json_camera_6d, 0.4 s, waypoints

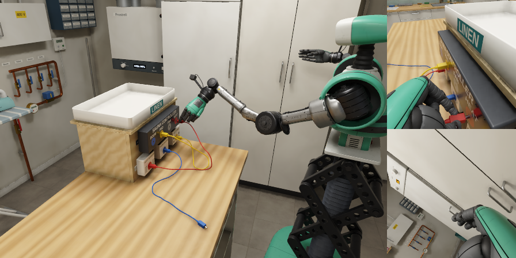R 654 -443 1570, -100 1 -1, -2 -41 91, 96, tips 15 -12 123, 21 106 124, 4 106 125, -13 107 122, -28 104 102. L -58 -42 1268, -55 66 52, 34 -40 85, 1, tips 14 -35 123, 16 -56 125, 7 -45 63, -10 -43 56, -22 -42 51. Base. Camera 1540, 1 -90 -43
{"right": {"position": [0.654, -0.443, 1.570], "rotation": [-0.003, -0.912, -0.409, -0.015, -0.409, 0.912], "gripper": 0.096, "thumb": [0.015, -0.012, 0.123], "index": [0.021, 0.106, 0.124], "middle": [0.004, 0.106, 0.125], "ring": [-0.013, 0.107, 0.122], "little": [-0.028, 0.104, 0.102]}, "left": {"position": [-0.058, -0.042, 1.268], "rotation": [-0.767, -0.642, 0.004, 0.336, -0.396, 0.855], "gripper": 0.001, "thumb": [0.014, -0.035, 0.123], "index": [0.016, -0.056, 0.125], "middle": [0.007, -0.045, 0.063], "ring": [-0.010, -0.043, 0.056], "little": [-0.022, -0.042, 0.051]}, "base": [0.000, 0.000, 0.000]}

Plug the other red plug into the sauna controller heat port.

{"right": {"position": [0.652, -0.443, 1.570], "rotation": [-0.004, -0.913, -0.409, -0.015, -0.409, 0.913], "gripper": 0.096, "thumb": [0.015, -0.012, 0.123], "index": [0.021, 0.106, 0.124], "middle": [0.004, 0.106, 0.125], "ring": [-0.013, 0.107, 0.122], "little": [-0.028, 0.104, 0.102]}, "left": {"position": [-0.063, -0.041, 1.271], "rotation": [-0.766, -0.643, 0.005, 0.337, -0.395, 0.854], "gripper": 0.001, "thumb": [0.021, -0.060, 0.113], "index": [0.021, -0.030, 0.113], "middle": [0.007, -0.045, 0.063], "ring": [-0.010, -0.043, 0.056], "little": [-0.022, -0.041, 0.051]}, "base": [0.000, 0.000, 0.000]}
